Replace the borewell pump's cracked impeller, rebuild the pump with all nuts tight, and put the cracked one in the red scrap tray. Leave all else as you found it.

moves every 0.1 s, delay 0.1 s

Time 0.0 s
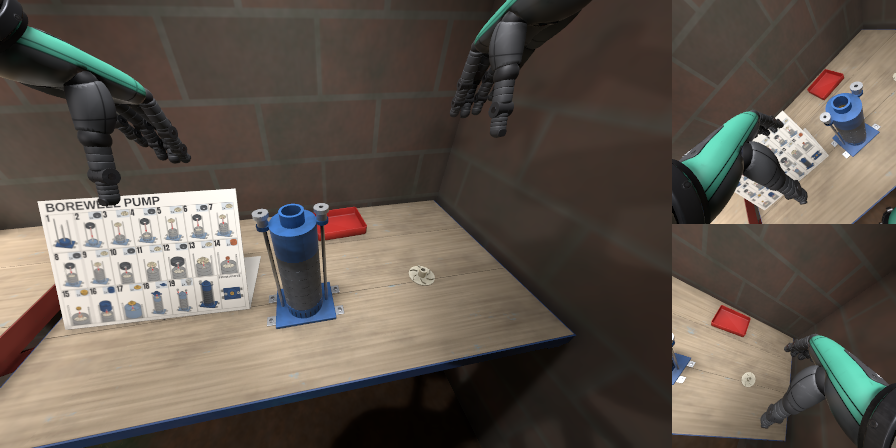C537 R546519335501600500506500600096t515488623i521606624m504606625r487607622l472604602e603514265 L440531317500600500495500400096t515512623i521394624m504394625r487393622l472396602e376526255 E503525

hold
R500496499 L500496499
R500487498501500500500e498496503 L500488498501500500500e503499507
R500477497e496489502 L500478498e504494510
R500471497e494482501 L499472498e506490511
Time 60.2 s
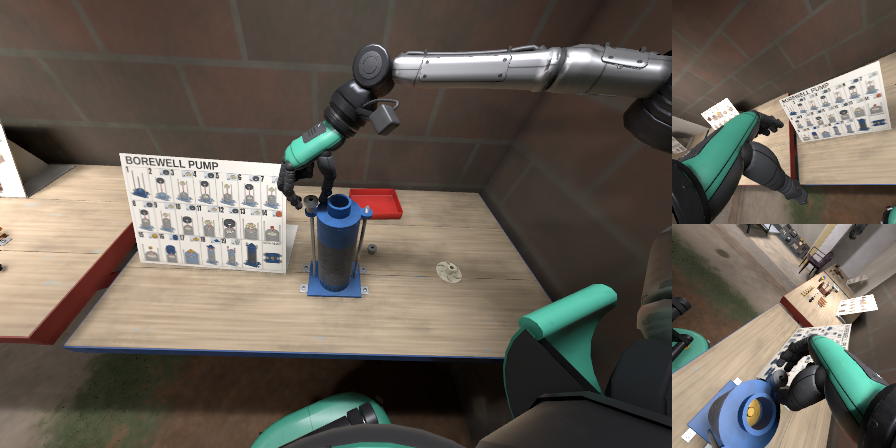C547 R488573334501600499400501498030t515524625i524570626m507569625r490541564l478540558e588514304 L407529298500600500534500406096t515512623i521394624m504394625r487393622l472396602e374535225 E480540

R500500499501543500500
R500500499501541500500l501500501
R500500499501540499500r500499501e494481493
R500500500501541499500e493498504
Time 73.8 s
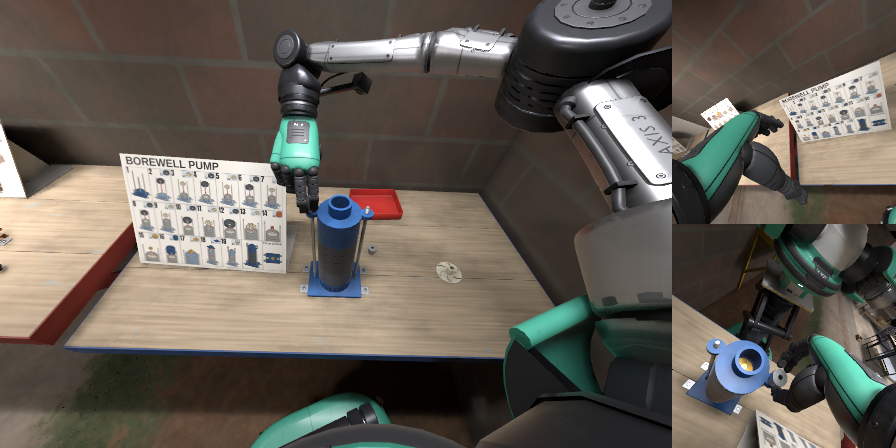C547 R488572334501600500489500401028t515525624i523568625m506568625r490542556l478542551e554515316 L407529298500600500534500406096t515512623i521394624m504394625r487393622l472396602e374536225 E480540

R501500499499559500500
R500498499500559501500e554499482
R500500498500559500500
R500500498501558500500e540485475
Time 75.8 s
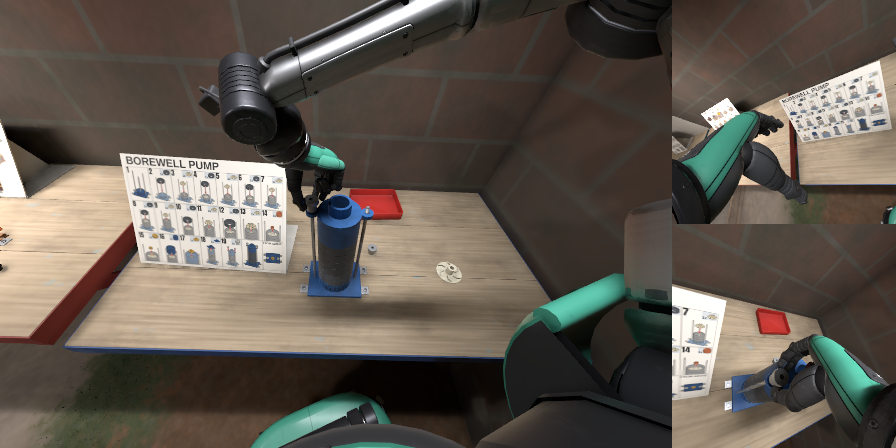C547 R488572334499600500567501574030t515524624i523569625m506569625r490540566l479539559e554496307 L407529298500600500534500406096t515512623i521394624m504394625r487393622l472396602e374536225 E480540

R500500499499538498500
R500501499
hold
R501501498500500500500
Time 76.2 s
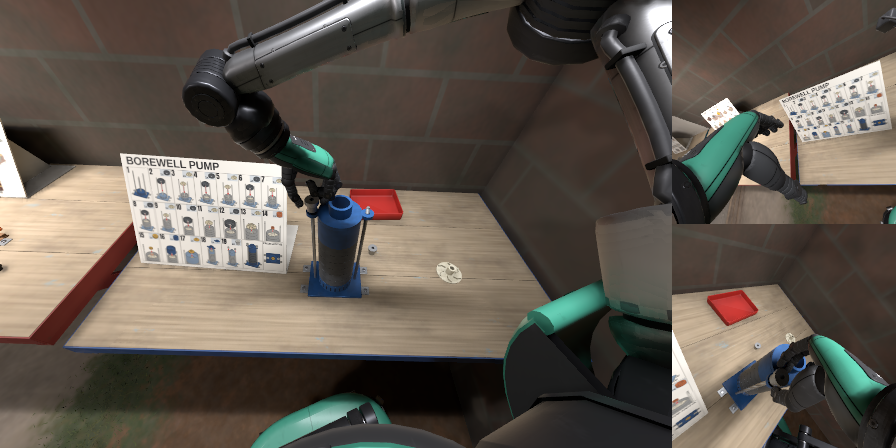C547 R488572334500600500593500538030t515524624i523569625m507568625r490540566l479539559e543498307 L407529298500600500534499406096t515512623i521394624m504394625r487393622l472396602e374536225 E480540

Rm499502501
hold
Rt500502500i500499500m500500501
R501501500499499500500t500504500i500493500m500496500
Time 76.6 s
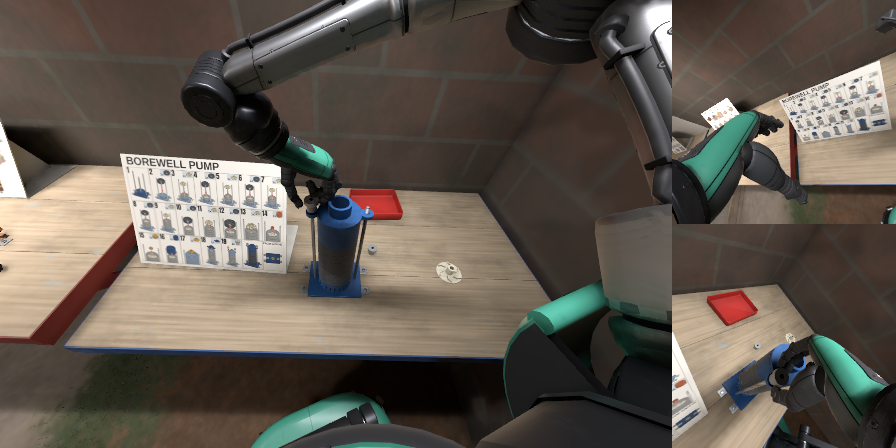C547 R488572334500600500593500537029t515524624i523569625m506568625r490540566l479539559e543498307 L407529298500600500534500406096t515512623i521394624m504394625r487393622l472396602e374536225 E480540

R502501500500498500500t500504500i500496500
R501500500500497500500t500504500i500496500m500495500
R500500499500497500500i500499500m500499500
R500500499500492500500t501514496i499494498m500496498r500500498l500500499
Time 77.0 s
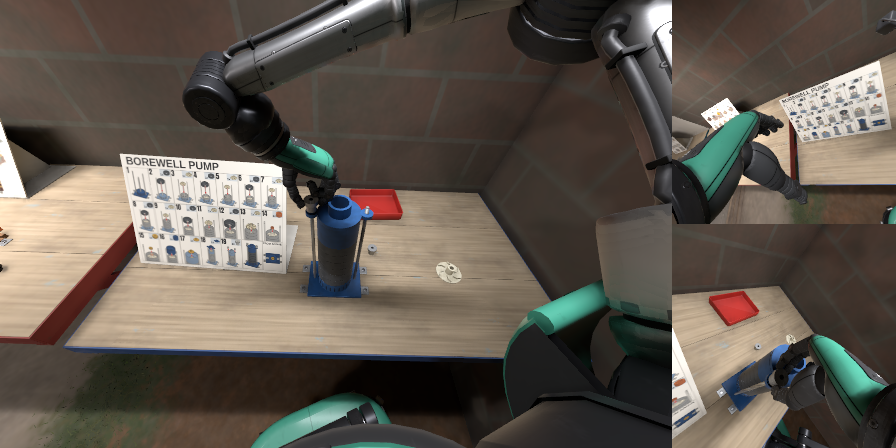C547 R488573334501600500591500541023t515527625i524565625m506564625r490540566l479539559e543498307 L407529298500600500534500406096t515512623i521394624m504394625r487393622l472396602e374536225 E480540

R500500500500485501500t502520493i499491497m499492496r500500497l500500497e509495497
R501500500500469501500t501519494r500500497l501500497
R501499500500452501500i499490497m500491497r500500497e534494496
R501499500499443501500t501520494r500500497l501501498
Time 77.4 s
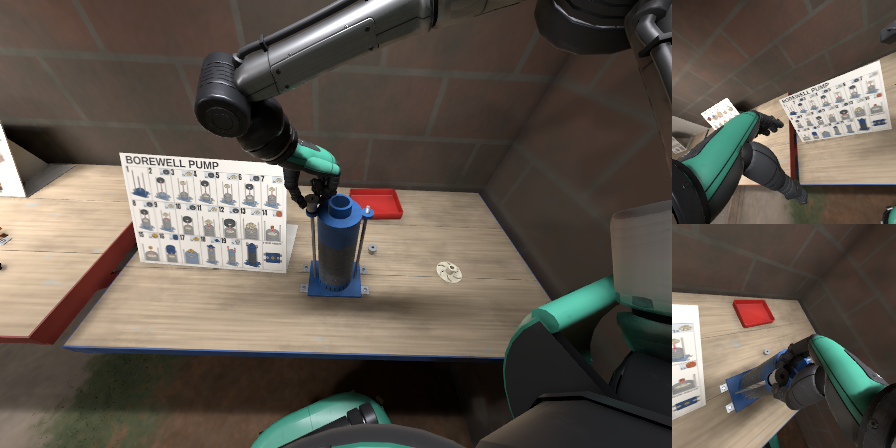C547 R488572333500600500574500567019t516529624i524564625m506563624r490540563l479539556e547496306 L407529298500600500534499406096t515512623i521394624m504394625r487393622l472396602e374536225 E480540

R500500499499441501500t501522493i498488497m500490497l500500498e553502495
R500500499500441501500t501525491i498487496m499489495r500500497l500500498
R499500499500440501500t501526491i498486496m499488495l500500498e559518493
R499500498499441502500r500501497l500501498
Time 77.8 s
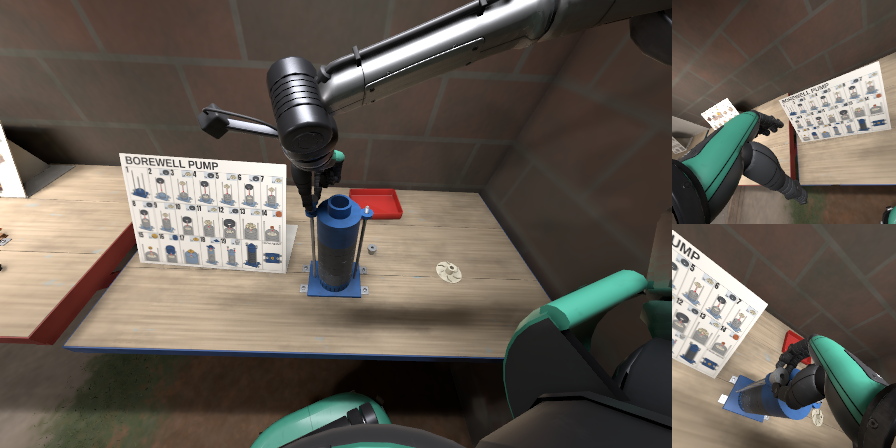C547 R488572334501600499498501600019t516530624i524564625m506563625r490540559l479539554e567497305 L407529298500600500534500406096t515512623i521394624m504394625r487393622l472396602e374536225 E480540

R499500498499443502500l500501498e550528491
R499499498500447502500
R498499498500451502500
R498499498499453502500m500487494r500501499l500501499e517529502
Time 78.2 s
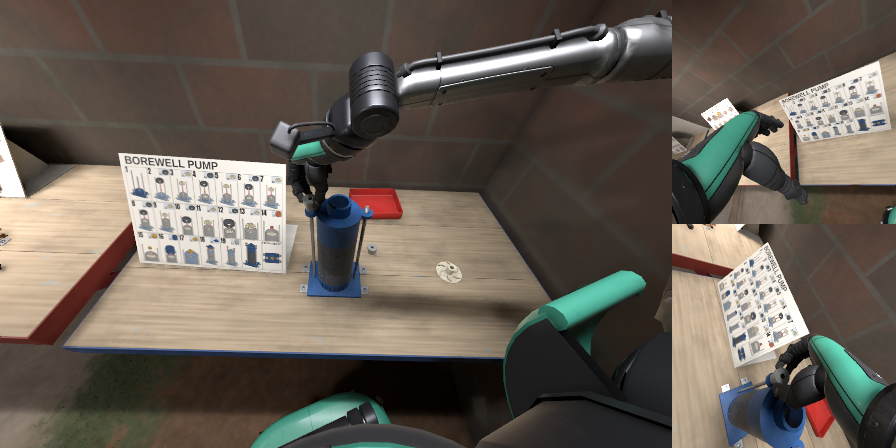C547 R488572333501600500428501569018t514530624i524563625m505564625r490541557l478540552e587507301 L407529298500600500534499406096t515512623i521394624m504394625r487393622l472396602e374535225 E480540

R498498498499454501500e509537509
R498498498499454501500e500540514
R499498499499451501500t504527490r499502499e490541517 Le500501501
R499498499499446501500
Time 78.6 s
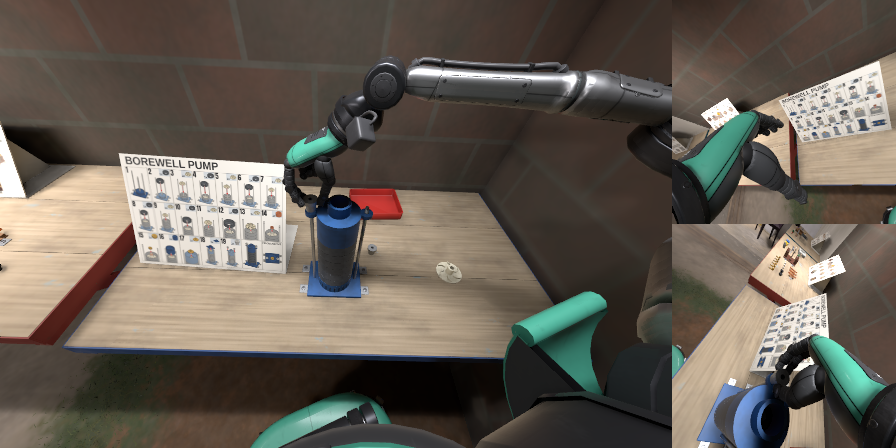C547 R488572334501600500400501510018t514529624i524562625m505563625r490542556l478541551e591521304 L407529298500600500534499406096t515512623i521394624m504394625r487393622l472396602e374535225 E480540

R499498499499442501500
R499498498499440501500
R499497499498439501500e449505522
R499497499498440500500
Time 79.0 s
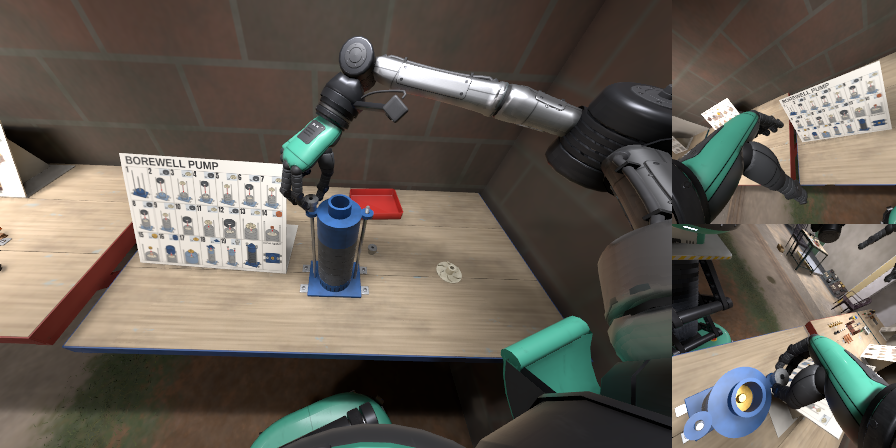C547 R489573334500600501425501434018t515529624i524563625m505563624r490543556l478542551e580531313 L407529298500600500534500406096t515512623i521394624m504394625r487393622l472396602e374536225 E480540

R499498499499440500500e446495513
R499498499500440500500
R499498499500440500500e448488505
R499498499499440499500e453473498
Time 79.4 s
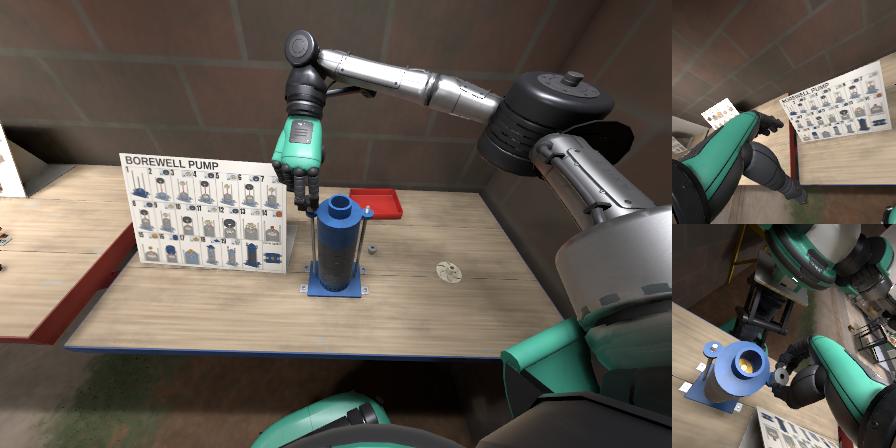C547 R488573334499600500512500401018t516530624i524563625m505563624r490543556l478542551e554529319 L407529298500600500534499406096t515512623i521394624m504394625r487393622l472396602e374536225 E480540

R499498499500440499500e459454490 Le500500500
R500498499500441499500e467452485
R501498499500456499500t501526490i497486494m501488495e478467488
R501498499500478498500
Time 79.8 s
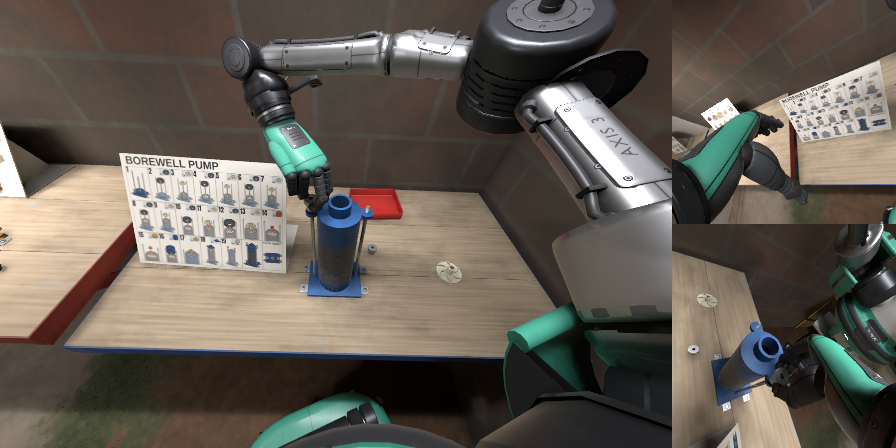C547 R488572334499600500575501434018t516530624i524563625m505563624r490543556l478542551e543515316 L407529298500600500534499406096t515512623i521394624m504394625r487393622l472396602e374536225 E480540

R501498499500494499500
hold
Rt501525491i497487496m500489496
Rt500512496i499494498m500495498
R500498500500502500500t501500500i501500500m499500500
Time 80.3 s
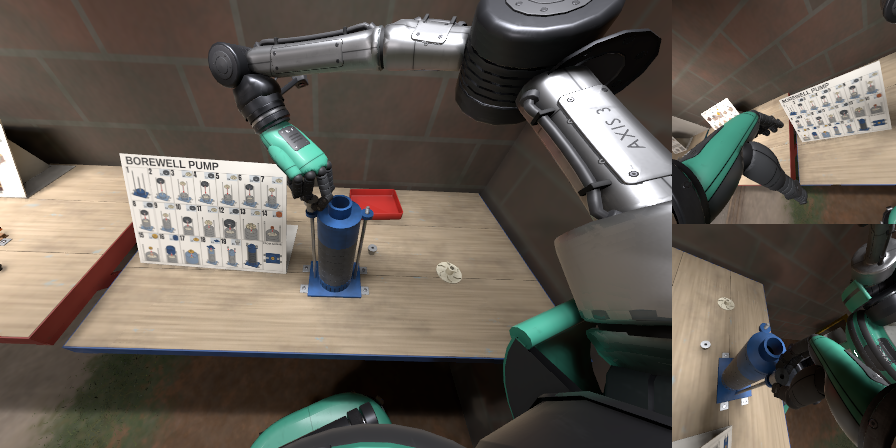C547 R488573333500600499582500442019t516529624i524563625m507563625r490543556l478542551e541512314 L407529298500600500534499406096t515512623i521394624m504394625r487393622l472396602e374536225 E480540

R500497500500509500500t500499500i500501500m500501500
R500497499500520499500t500499500i500501500m500501500
R500498499500534499500t500499500i500502500m500502500e509503502
R500500500500547500500t500498500i500503500m500503500e518501502
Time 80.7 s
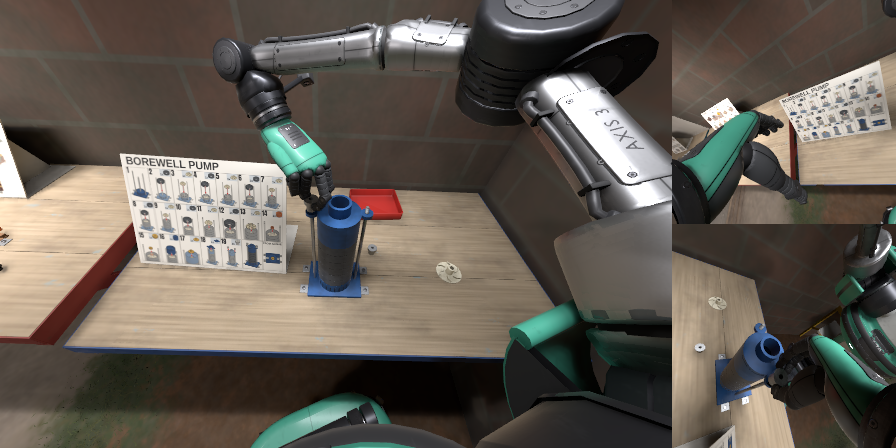C547 R488572333500600500573500432023t516527624i524565625m506565625r490543556l478542551e541513315 L407529298500600500534500406096t515512623i521394624m504394625r487393622l472396602e374536225 E480540

R501500500500555500500t500498500 Le500498499
R501499499500559500500t500497500i500501500
R501498499500559500500t500499500m500501500r500499502l500499501e550513502
R500499499500559500500i499500500m500501500r500498506l501498505e556521500
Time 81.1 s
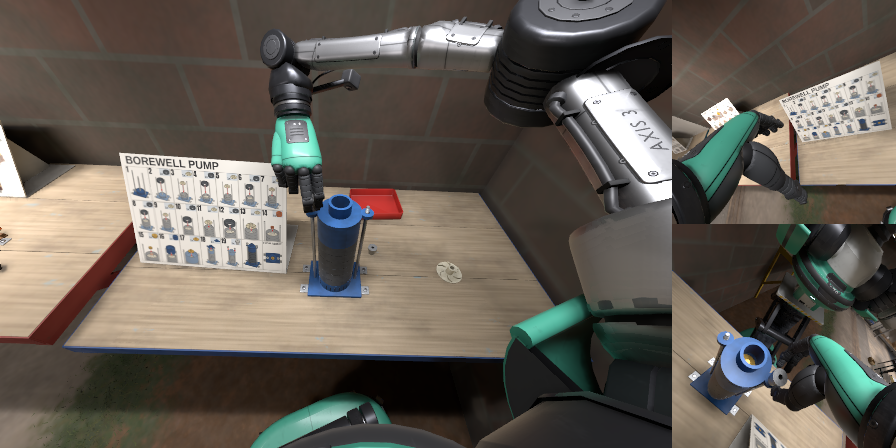C547 R488572333501600500497500400029t515524624i524568625m506568625r490543556l478541551e557515316 L407529298500600500534500406096t515512623i521394624m504394625r487393622l472396602e374535225 E480540

R500500500500559500500i499501500r500499504
R500499499500559500500
R500500498500559500500r500500502l500500502e552496479
R500499498500559500500
